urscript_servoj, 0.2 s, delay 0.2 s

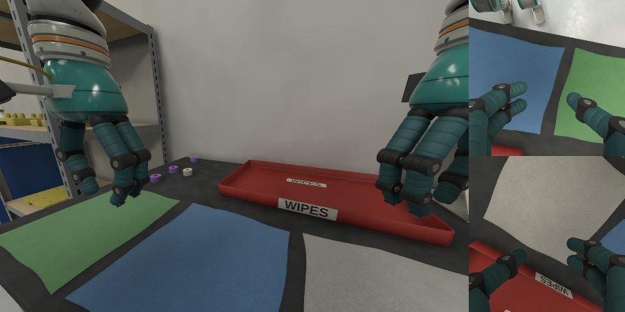R joints 109 73 -95 122 -77 73 139, 380 -198 146, 1 2 -100, -32 95 1, 47, tips 0 -33 145, 12 31 147, -12 31 147. L joints 107 73 -93 122 -77 74 148, 378 196 139, 0 -1 -100, 18 98 -1, 46, tips 0 32 146, 12 -31 147, -12 -32 147. Torso joints 480. Base. Head 5 15. Camera 201 8 234, 96 8 -26, 9 -100 0
servoj([1.9043, 1.2825, -1.6569, 2.1363, -1.3355, 1.2817, 2.4296]) # right
rq_move(160) # right
set_thumb([0.000, -0.033, 0.145]) # right
set_index([0.012, 0.031, 0.147]) # right
set_middle([-0.012, 0.031, 0.147]) # right
servoj([1.8670, 1.2706, -1.6303, 2.1341, -1.3482, 1.2987, 2.5842]) # left
rq_move(161) # left
set_thumb([0.000, 0.032, 0.146]) # left
set_index([0.012, -0.031, 0.147]) # left
set_middle([-0.012, -0.032, 0.147]) # left
set_torso([0.480])
set_base([0.000, 0.000, 0.0000])
set_head([0.0879, 0.2623])

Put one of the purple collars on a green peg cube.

servoj([1.9048, 1.2818, -1.6569, 2.1364, -1.3357, 1.2820, 2.4305]) # right
set_middle([-0.012, 0.032, 0.147]) # right
servoj([1.8666, 1.2712, -1.6304, 2.1340, -1.3479, 1.2985, 2.5833]) # left
rq_move(160) # left
set_base([0.033, 0.062, 0.0696])
